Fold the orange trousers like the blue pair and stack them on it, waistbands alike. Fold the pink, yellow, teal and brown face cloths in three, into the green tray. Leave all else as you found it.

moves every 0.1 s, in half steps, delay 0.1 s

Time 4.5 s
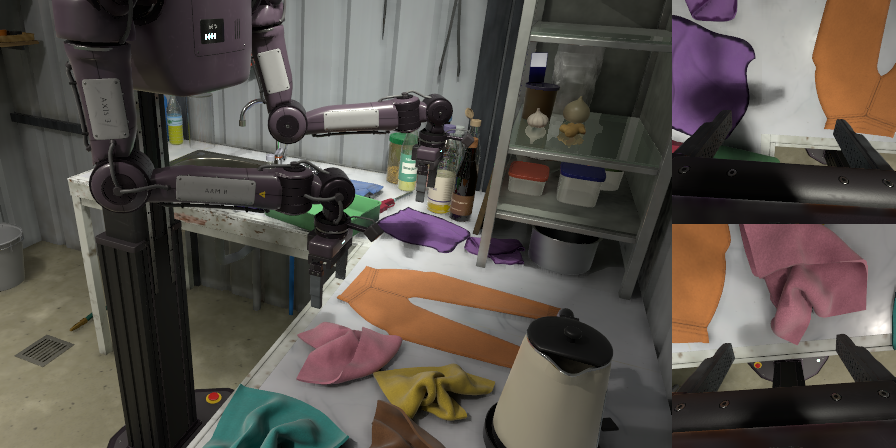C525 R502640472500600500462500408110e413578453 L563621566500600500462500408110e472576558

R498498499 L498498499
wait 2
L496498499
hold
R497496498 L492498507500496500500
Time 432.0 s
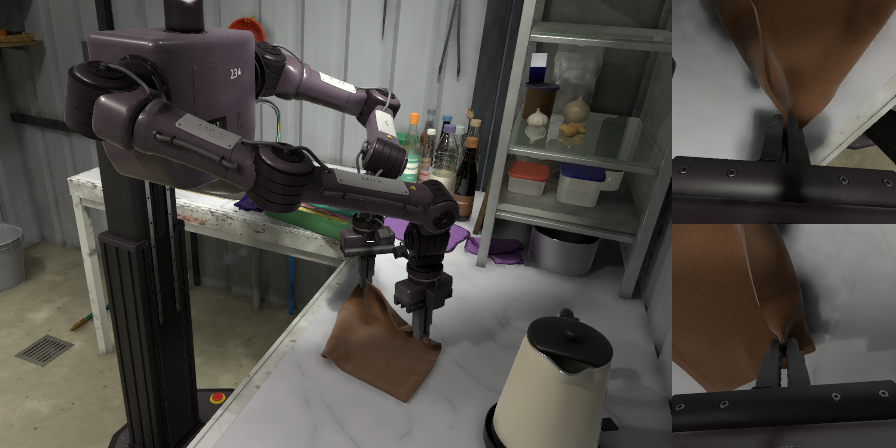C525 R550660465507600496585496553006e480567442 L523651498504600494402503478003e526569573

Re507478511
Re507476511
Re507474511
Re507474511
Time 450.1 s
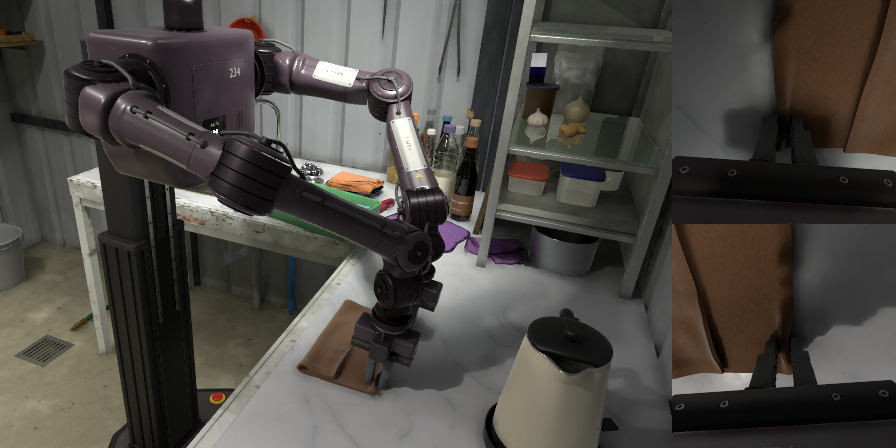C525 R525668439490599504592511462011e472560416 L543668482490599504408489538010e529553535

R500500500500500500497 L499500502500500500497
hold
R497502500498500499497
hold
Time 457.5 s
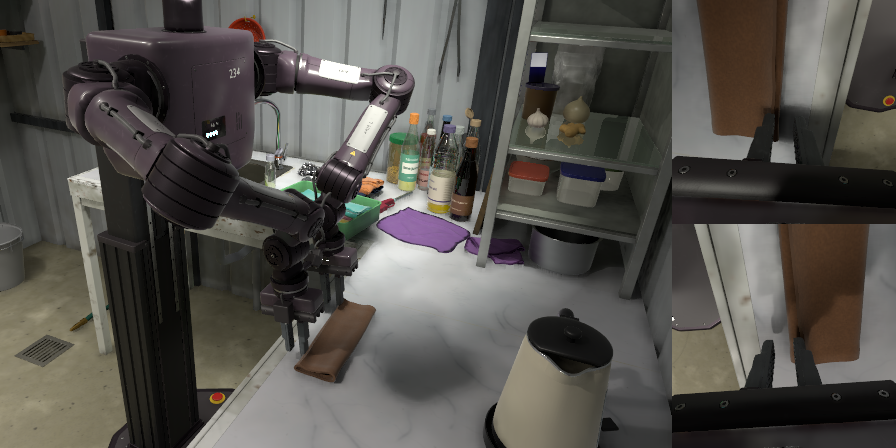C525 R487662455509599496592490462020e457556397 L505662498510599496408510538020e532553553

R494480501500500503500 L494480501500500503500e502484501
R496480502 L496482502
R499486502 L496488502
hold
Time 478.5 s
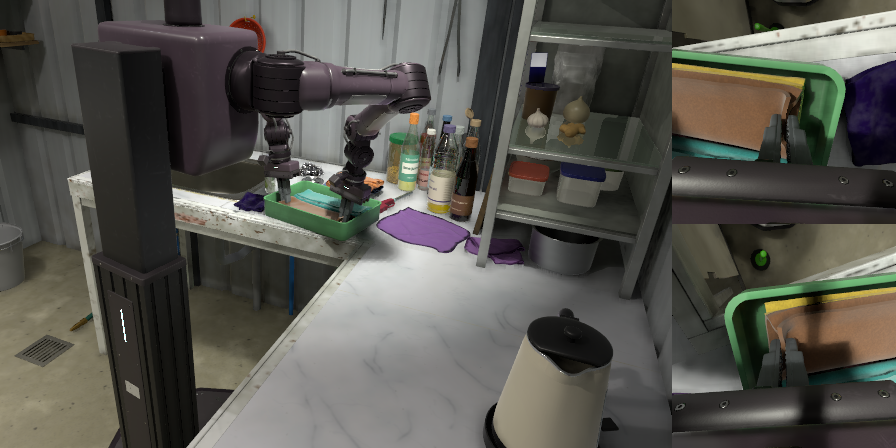C525 R511659602486598510419483555004e538549535 L466659633514598490419518556005e393552630

L496506499
hold
L498498499
hold
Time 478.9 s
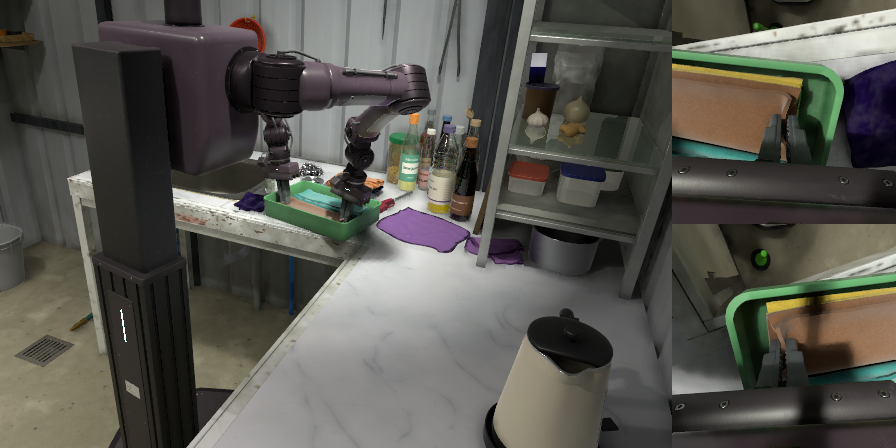C525 R512660602486598510419483555004e539550535 L466660633514598490419518556005e393552630

R498500499500500500520 L498498499500500500518
hold
hold
hold
hold
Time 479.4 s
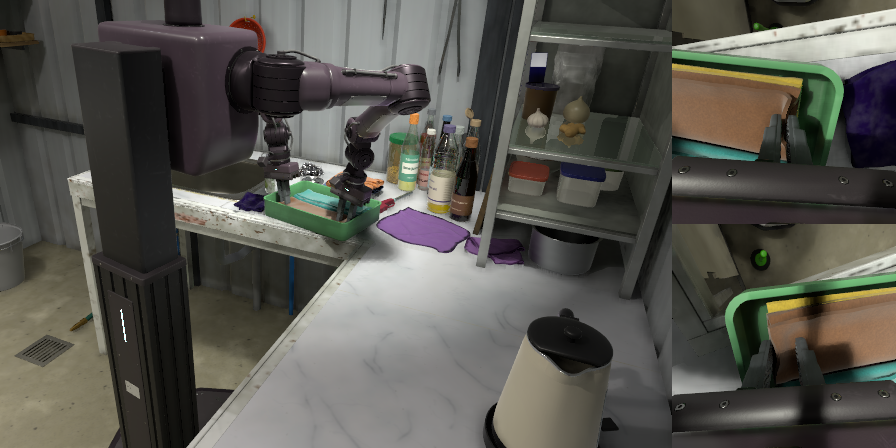C525 R512661602485598510419482556024e538550535 L466660633514598490419518556015e393552630

hold
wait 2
R501496496498500499500 L497496498502500501500
R505492494498500496500 L494494501503500502500
R504488495 L496490502503500502500
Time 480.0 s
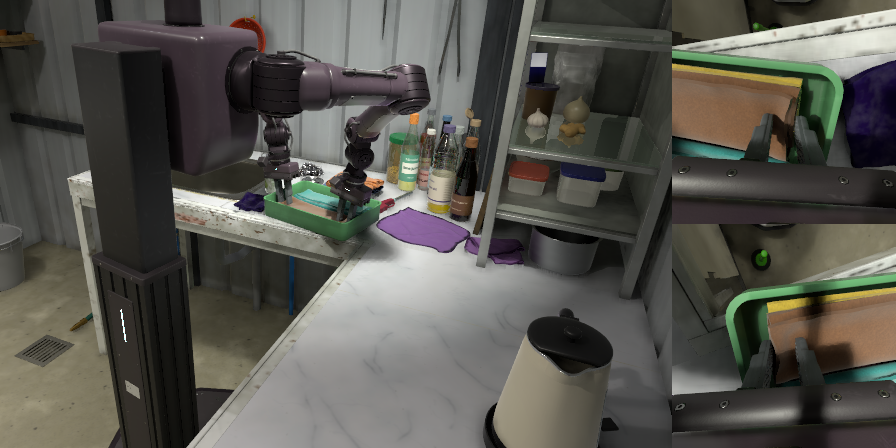C525 R512660601486599509419484556024e538549535 L466660633514599491419517556023e393552630

R500486497498500499500e495488509 L497484500502500504500
R498484499498500499500 L498482499
R498482499500500497500 L498482499
R500474497500500497500 L497476498502498501500
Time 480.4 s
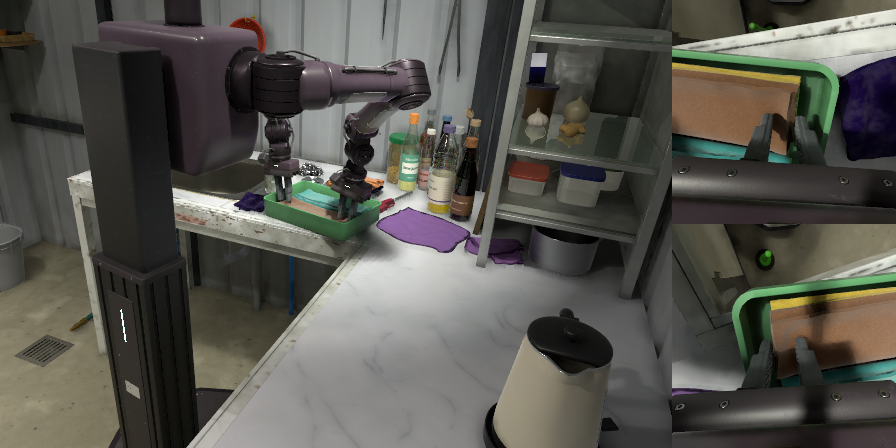C525 R513657601488599508418485556024e538546535 L465657633512599492418514556023e393550630

R500468497498500499500 L498468499e506480502
R498464499498500499500 L498464499502500501500
R497466498497500498500 L498464496502502504500
R498464499 L500464497
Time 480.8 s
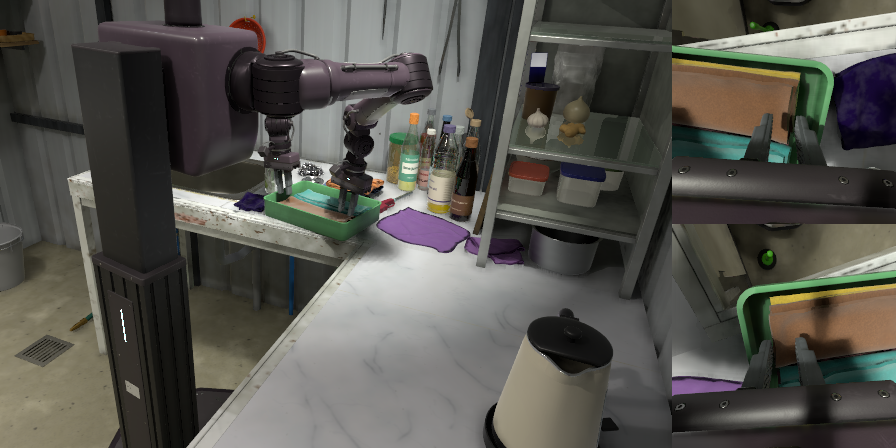C525 R513650601489599507418487556024e539542534 L465650633511599493418513556023e393545630

R498464499498500499500 L500464500502500501500
R498462499500500497500 L497464498
R500466497 L500464497502500501500
R500478497498500499500 L498478499
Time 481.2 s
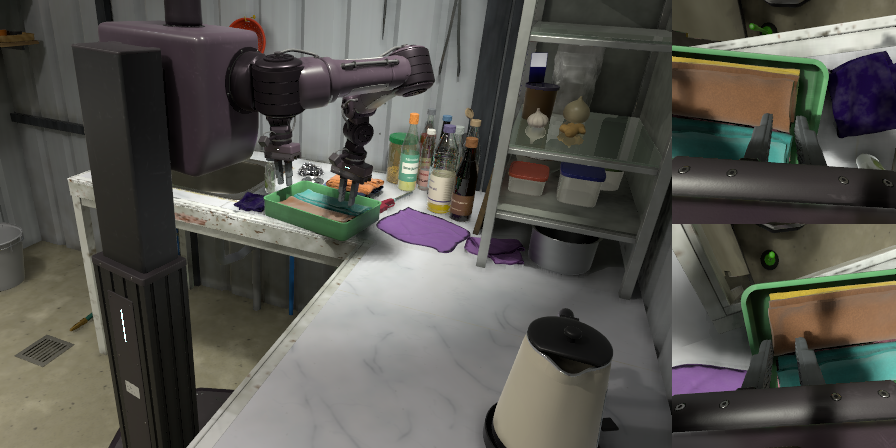C525 R512643601491599507418489556024e539538533 L465643633509599494418511556023e392541630

hold
hold
hold
R497476488500500497540 L489476491500500503540
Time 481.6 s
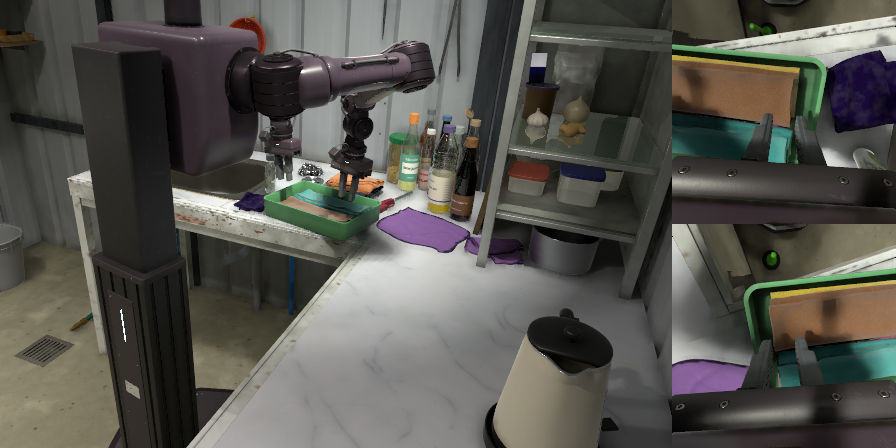C525 R513641601491599506418490556024e539538534 L465641634509599494418510556023e392540630

R497452478498500496540 L480452487502500504540
R498442473498500496540 L477442484503500502540
R496446469498500496540 L474446485503500502540
R497452462496500495540e504468478 L467452484504500505540
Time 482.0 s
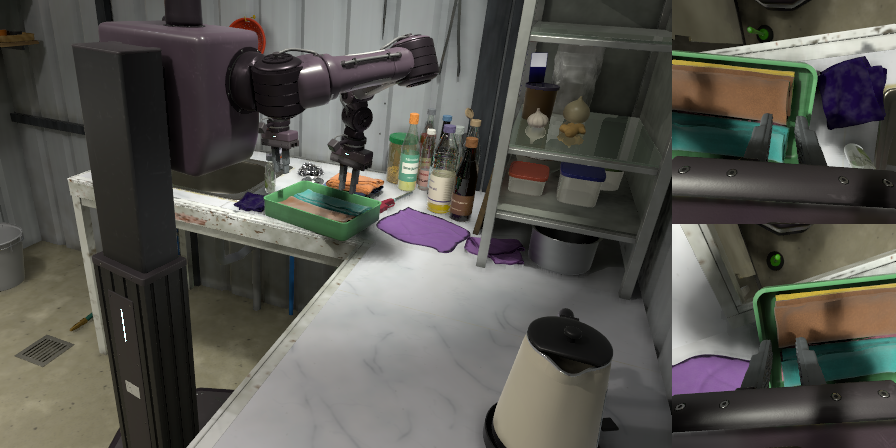C525 R512631597494600505418492556039e541532528 L461631631507600496418508556037e387534630

R497460455495500496540 L461460482502500507540
R498462450495500496540 L456462481502500507540e474474498
R498462450496500495540 L454462477504500505537e474464495
R498462450496500495540 L454462477504500505500e475454490
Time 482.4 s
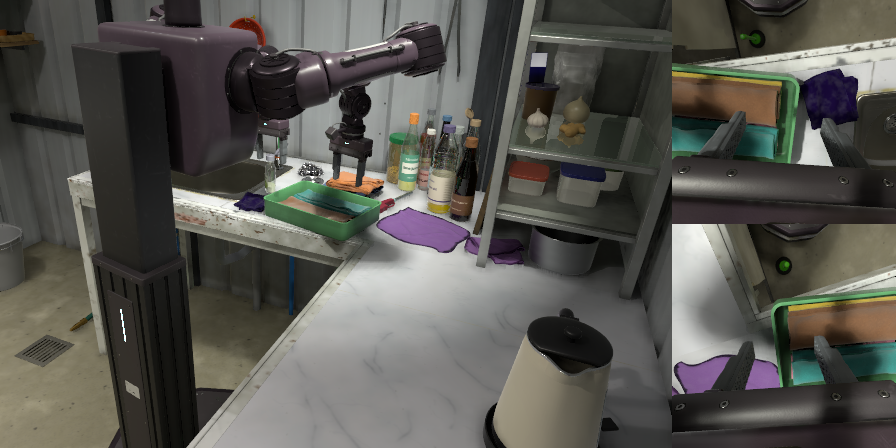C525 R512622587497600502417496556072e543526521 L453622627502600499417503556095e380528630

R496462449496500495531e502474471 L454462477502500504500e475462490
R495468448e499468469 L454468477e470470490
R494476449e503478464 L454476477e467472487
R491478450 L456478476e466482489
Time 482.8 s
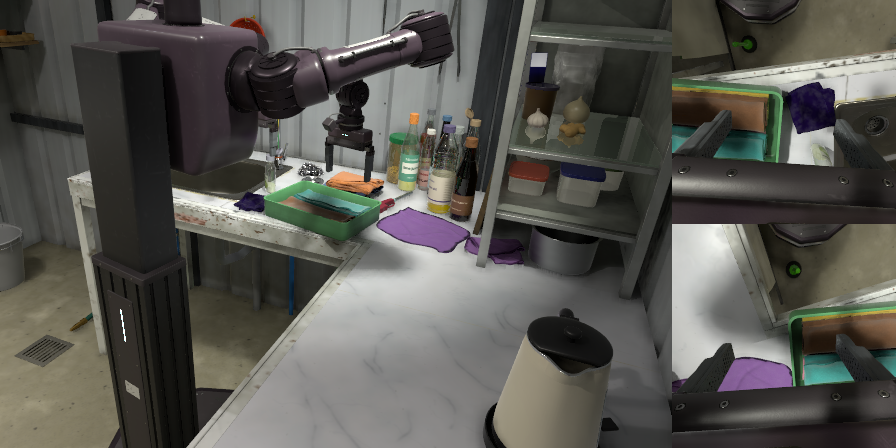C525 R511615576500600501417500556110e544520512 L443615623500600500417500556110e372520627

R493478454 L458478475e465488490
R495486471 L475486483e481496495
hold
hold
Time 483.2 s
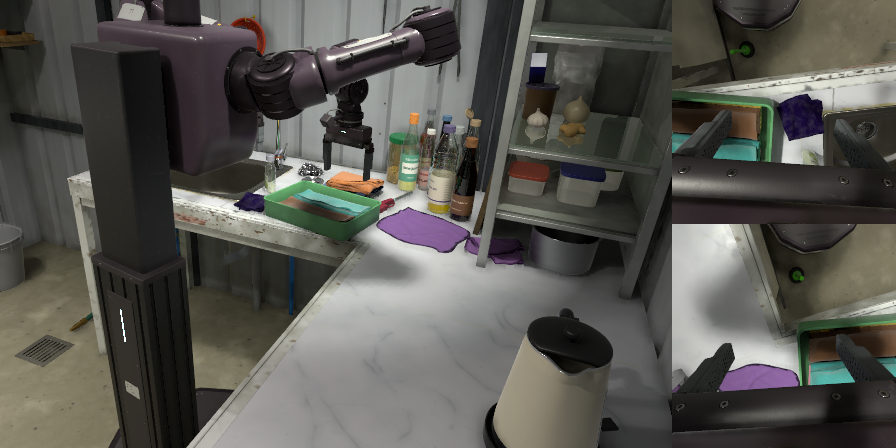C525 R510611568500600501417500556110e544520506 L436611618501600500417500556110e366518626

R500500500 L499500502
hold
hold
hold
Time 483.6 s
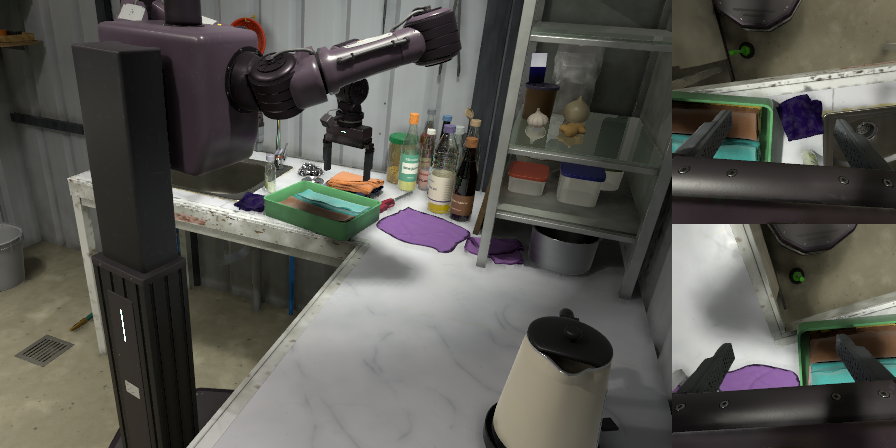C525 R510612568500600500417500556110e544520506 L436612619500600500417500556110e366518626

hold
R498498499 L500498497
hold
hold
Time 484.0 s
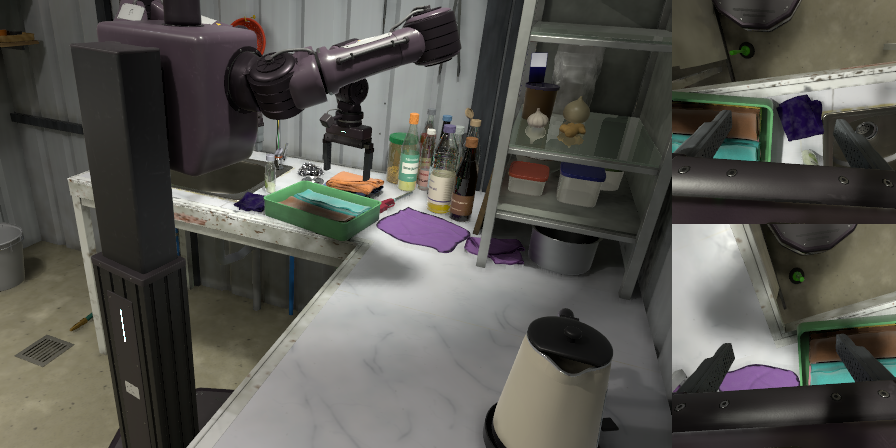C525 R510611568500600500417500556110e544520506 L436611619500600500417500556110e366518626

hold
hold
hold
hold
